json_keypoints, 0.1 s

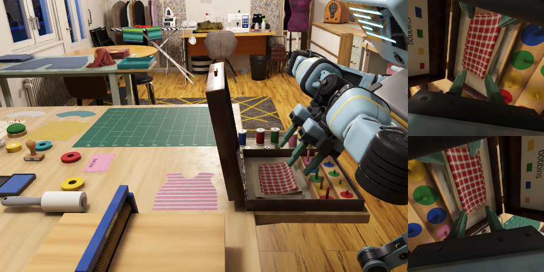R 470 -44 82, 54 0 -84, 84 1 54, 42. L 464 68 79, 53 -1 -85, -85 -1 -53, 42. Base. Camera 652 885 523, 7 -91 -40, -100 -6 -3
{"right": {"points": [404.9, -43.8, 182.7, 444.3, -44.5, 65.2, 496.0, -44.1, 98.8]}, "left": {"points": [399.7, 68.4, 180.3, 437.6, 67.4, 62.3, 490.2, 67.7, 95.5]}, "base": [0.0, 0.0, 0.000]}

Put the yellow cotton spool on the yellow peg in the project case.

{"right": {"points": [411.3, -44.7, 198.2, 440.8, -45.3, 77.9, 495.2, -45.0, 107.0]}, "left": {"points": [406.5, 69.6, 195.9, 433.8, 68.9, 75.0, 489.1, 69.2, 103.5]}, "base": [-0.1, -0.1, 0.000]}
